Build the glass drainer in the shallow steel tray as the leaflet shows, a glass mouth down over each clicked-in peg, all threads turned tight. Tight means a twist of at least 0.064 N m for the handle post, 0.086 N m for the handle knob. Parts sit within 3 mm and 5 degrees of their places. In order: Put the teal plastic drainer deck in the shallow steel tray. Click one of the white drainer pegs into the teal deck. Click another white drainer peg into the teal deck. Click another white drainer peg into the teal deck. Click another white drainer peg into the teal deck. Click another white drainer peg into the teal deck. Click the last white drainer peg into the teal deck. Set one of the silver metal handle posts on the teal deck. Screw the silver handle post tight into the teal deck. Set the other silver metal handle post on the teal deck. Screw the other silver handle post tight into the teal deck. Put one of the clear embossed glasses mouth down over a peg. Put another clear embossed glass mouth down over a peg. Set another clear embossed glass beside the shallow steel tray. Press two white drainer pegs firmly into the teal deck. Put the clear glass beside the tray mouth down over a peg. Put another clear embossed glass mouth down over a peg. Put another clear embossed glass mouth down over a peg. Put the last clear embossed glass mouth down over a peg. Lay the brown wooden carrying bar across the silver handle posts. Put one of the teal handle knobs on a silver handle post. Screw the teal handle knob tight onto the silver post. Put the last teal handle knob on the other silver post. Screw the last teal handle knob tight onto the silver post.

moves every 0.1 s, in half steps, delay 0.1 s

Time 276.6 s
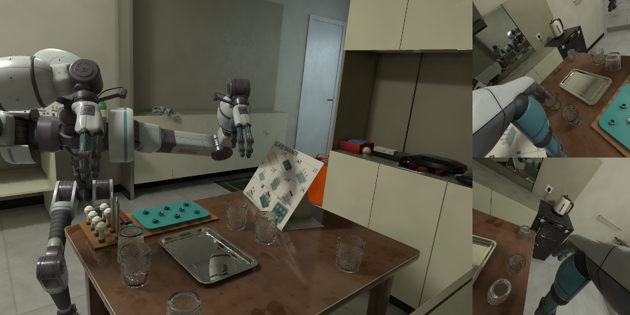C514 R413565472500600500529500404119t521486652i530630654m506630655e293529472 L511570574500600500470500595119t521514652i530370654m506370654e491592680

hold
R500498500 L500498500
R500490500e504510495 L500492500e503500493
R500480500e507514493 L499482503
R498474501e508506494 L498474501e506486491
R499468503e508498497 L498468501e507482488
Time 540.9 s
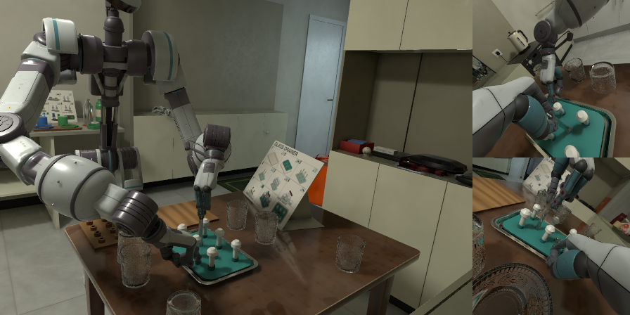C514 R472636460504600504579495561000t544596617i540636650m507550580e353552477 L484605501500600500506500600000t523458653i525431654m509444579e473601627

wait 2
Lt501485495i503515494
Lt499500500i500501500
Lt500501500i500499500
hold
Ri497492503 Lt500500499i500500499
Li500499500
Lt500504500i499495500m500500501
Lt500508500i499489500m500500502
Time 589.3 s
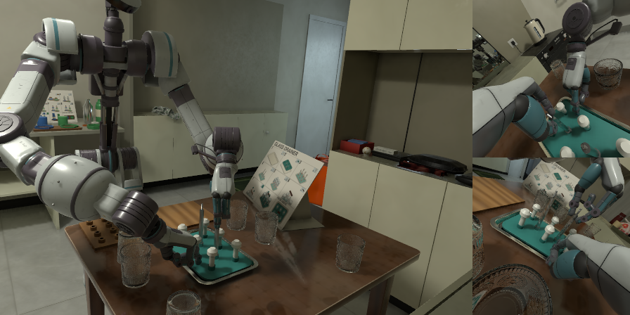C514 R472636460504600504579495561000t544596617i540636650m507550580e352552477 L496603484500600500488500599004t522459653i524425654m509444587e488592616

Lt501488498i501512498
Lt499489498i502511498
Li502511497
Lt498489497i503511496
Lt497489497i503512496
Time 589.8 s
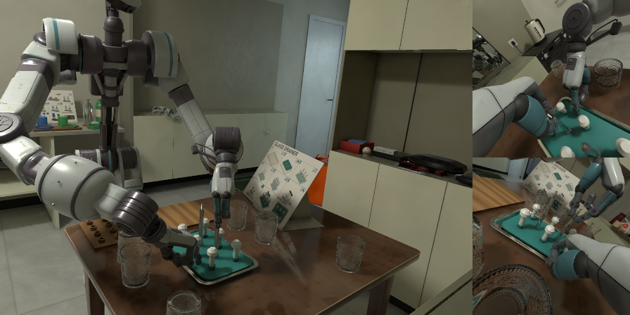C514 R472636460504600504579495561000t544596617i540636650m507550580e353552477 L496603484500600499488500599001t522457653i524428655m509444587e488592616

Lt496488497i504512496
Lt496487497i504513496
Lt496486497i504513496
Ri497488503 Lt500487498i503514497
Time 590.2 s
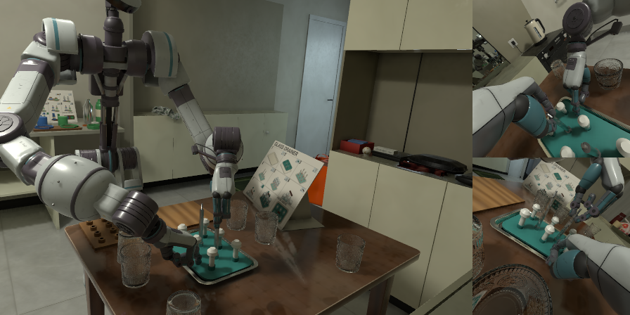C514 R472636460504600504579495561000t544596617i540636650m507550580e352552477 L497603484500600499487500599000t516453652i529429655m509444587e488592616

L499504498t501489498
Lt503493499i500509497
Lt499497500i501505498
Ri498488504 Lt495501500i504500499
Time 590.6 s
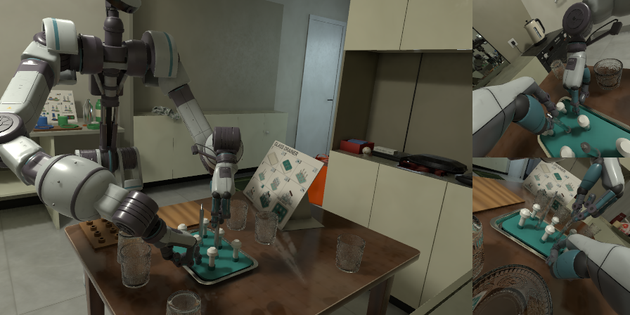C514 R472636460504600504579495561000t544596617i540636649m507550580e353553477 L496603484500600500487500599000t513451653i534432655m509444587e488592616

Lt495502499i504499499
Lt499505500i500496500
Lt505508500i494493500
Lt510508500i489493500
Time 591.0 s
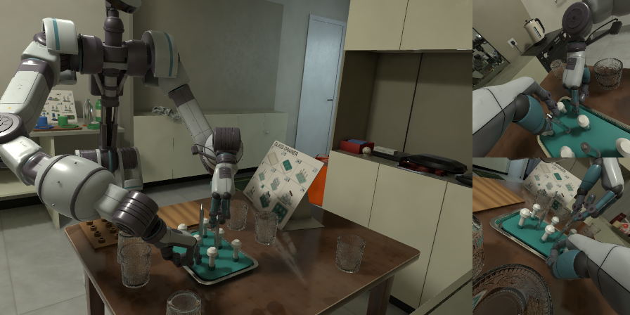C514 R472636460504600504579495561000t544596617i540636649m507550580e353553477 L496603484500600500488500599000t509454653i536430654m509444587e488592616

Lt511506500i490495500
Lt500499500i500500501m500500501
Lt503501501i497498501m500501505
Li497499500m499501506
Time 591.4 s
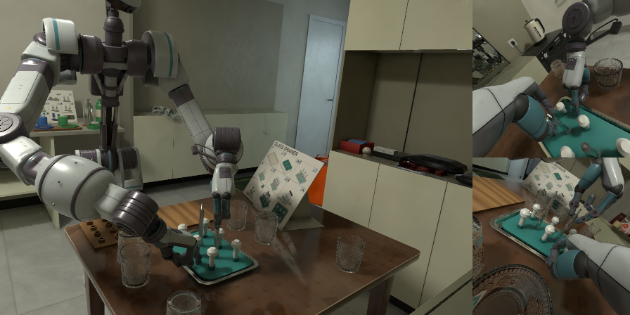C514 R472636460504600504579495561000t544596617i540636649m507550580e353552477 L496603484500600500488500599005t517459653i528425655m509444587e488592616

Ri498488505 Lt504497500i495500500m500501505
Lt502493500i499504500m500501502
Li500504500
Ri498489504 Lt501499500i501505500
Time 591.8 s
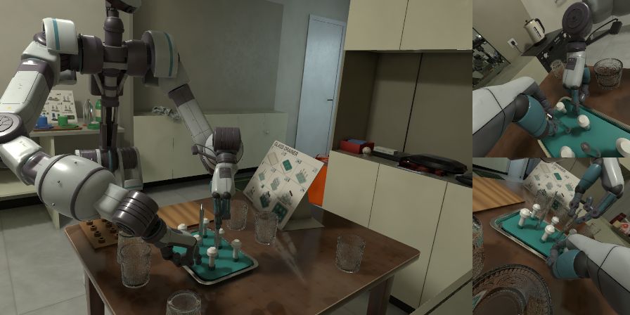C514 R472635460504600504579495561000t544596617i540636650m507550580e353552477 L496603484500600500488500599001t521457654i524426655m509446593e488592616

Ri498488503 Lt501493498i501505499
Lt502481493i502517494m500500497
R497524499i498489503 Lt504470488i505527488m500501496
Lt504467486i505529486
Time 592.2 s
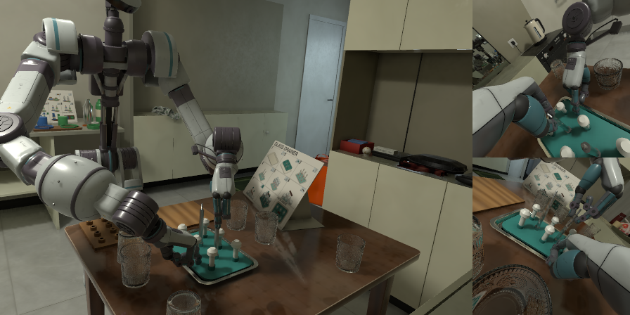C514 R472636460504600504579495561000t544596617i540636650m507550580e353552477 L496603484500600500488500599000t521456653i524428655m509446591e488592616

Li506529487m500500496
Lm500500496
Ri498490503 Lm500500496
Lm500500496
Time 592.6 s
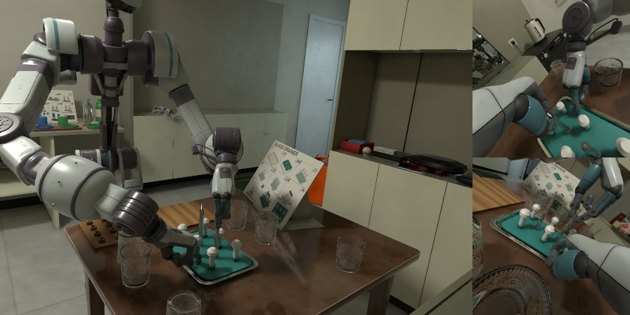C514 R472636460504600504579495561000t544596617i540636650m507550580e353553477 L496603484500600500487500599000t520455653i524428655m509446586e488592617

hold
Lm500500496
L501502497500506500500
L501502497500510500500m500499497
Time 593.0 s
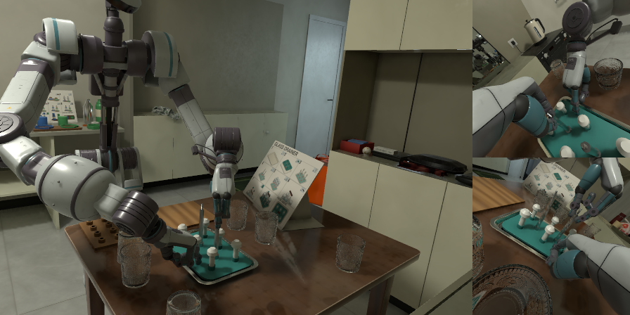C514 R472636460504600504579495561000t544596617i540636650m507550580e353553477 L496603484500600500488500599000t520455653i524428655m509446582e488592617

L501502496501512502500
L501502496501514502500
L501502496500514500500m500499499
L501502497500514500500
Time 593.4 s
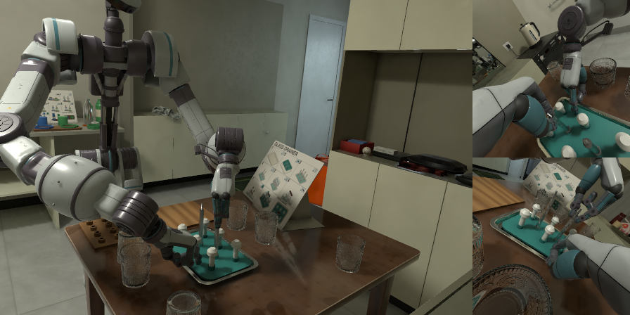C514 R472636460504600504579495561000t544596617i540636650m507550580e353552477 L496603484500600500497500600000t521455653i524428655m509445580e491590617

L501502497501514502500
L501502497501512502500
L501502497500508500500
hold
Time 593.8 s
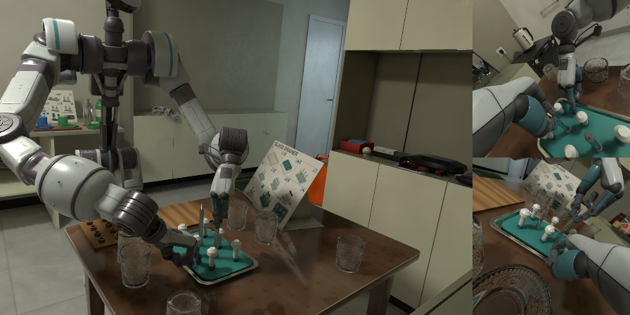C514 R472636460504600504579495561000t544596617i540636650m507550580e353553477 L497603484500600500506500600000t521455653i524428655m509444579e493589617

Ri498490504
hold
L501500496501500502500
L501502497501492502500
L501502497500486500500
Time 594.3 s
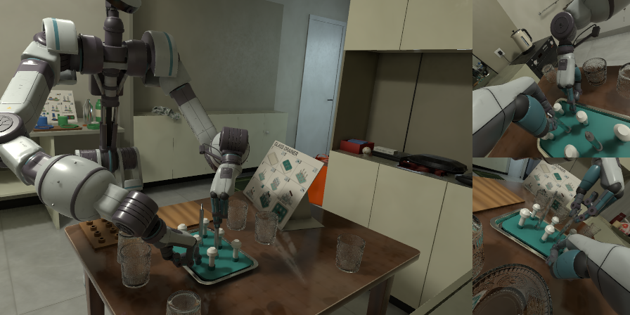C514 R472636460504600504579495561000t544596617i540636650m507550580e352552477 L497603484499600500504500600000t521455653i524428655m509444579e492589617

Ri498490503 L499502498500482500500
R498518501 L501502497500482500500
R498500501
R497476499 L501502497500496500500
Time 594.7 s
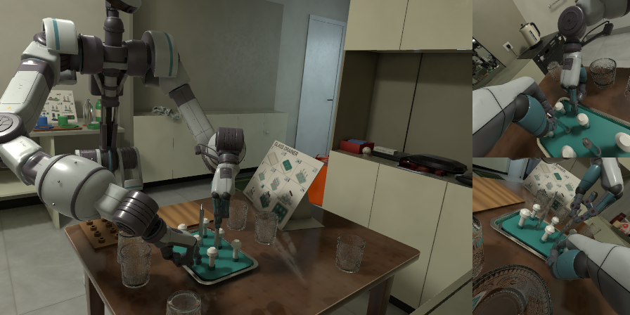C514 R472635460503600503579496561000t544596617i539634650m507550580e352552477 L496603484499600499493501600000t520454653i524428655m509444579e490591617

R499450496
R499434498i501501500 L498502501
R500442500i502508497e490466482 L496502501
R499462503i502509497e495476487 L495502504502500499500
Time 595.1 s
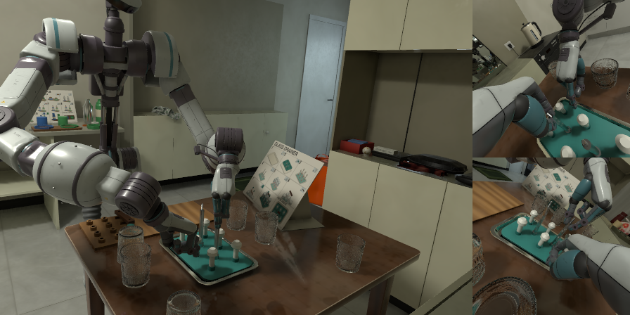C514 R472623460500600500579500561000t544596617i539630652m507550580e349546473 L496603484499600499493501600000t520454653i524428655m509444579e489591617

R501482502 L495502504
R500498500 L495502504
R500502500 L497502503
hold
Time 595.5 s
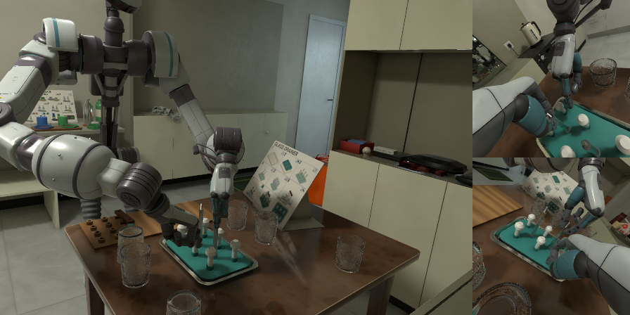C514 R472621460500600500579500561000t544596617i540636650m507550580e349544472 L495603485499600500493500600000t519454653i524428655m509444579e489591617

Lt507469487
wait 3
R498504501
hold
hold
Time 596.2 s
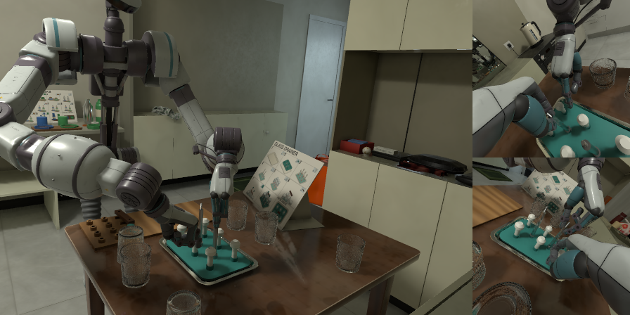C514 R472621460500600500579500561000t544596617i540636650m507550580e349544472 L495603485499600500493500600000t520454653i524428655m509444579e489591617

R501502502
hold
hold
L499502503500494500500
L499502503500488500500
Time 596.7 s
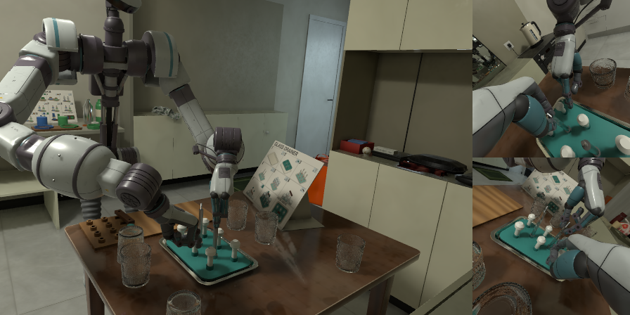C514 R472621460500600500579500561000t544596617i540636650m507550580e349544472 L495603485499600500491500600000t520454653i524428655m509444579e489592618

L499502503500488500500
L499502503502492499500
L499502503502496499500
hold
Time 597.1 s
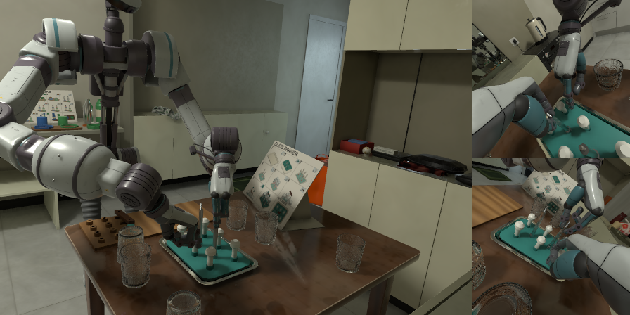C514 R472621460500600500579500561000t544596617i540636650m507550580e349544472 L495603485499600500484500599000t519454653i524428655m509444579e487592617

hold
Lt504484495i502515495
Lt500501500i500501500
L498500501i500499500
hold
Lt501500500i500500499
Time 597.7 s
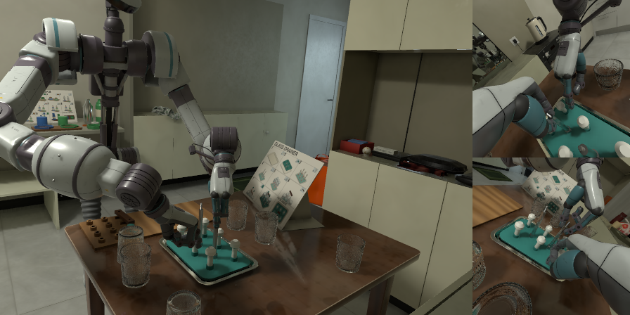C514 R472621460500600500579500561000t544596617i540636650m507550580e349544472 L495603485499600500484500599001t518456653i524426655m509444579e487593617

Lt501501500
Lt501505500i500496500m500500501
Lt502511500i499491500m500499504
Lt502509500i499491500m500500506
Lt501505500i499496500m500504507
